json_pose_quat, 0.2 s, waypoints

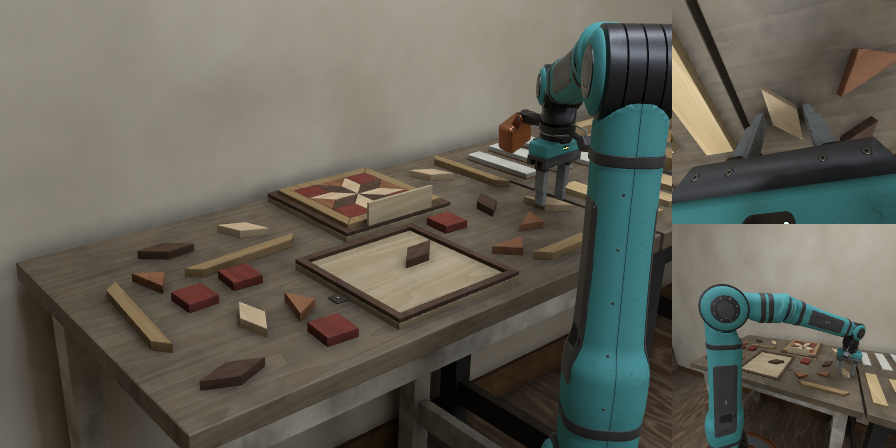R 528 -374 27, 0 0 -100, -11 99 0, 52. Base. Camera -562 841 615, 78 -50 -38, -54 -84 0
{"arm": {"position": [0.528, -0.374, 0.027], "rotation": [0.001, 0.055, -0.998, -0.001], "gripper": 0.052}, "base": [0.000, 0.000, 0.000]}

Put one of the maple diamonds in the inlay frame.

{"arm": {"position": [0.529, -0.373, 0.024]}}
